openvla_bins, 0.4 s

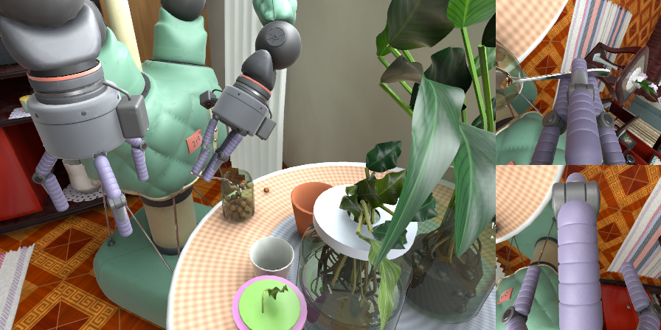R -166 49 403, 3 83 56, -43 51 -74, 102. L -73 11 565, -51 86 6, -24 -7 -97, 14. Camera 451, -3 -83 -55

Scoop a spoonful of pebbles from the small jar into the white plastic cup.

128 128 128 128 128 128 255 125 125 123 131 130 125 0
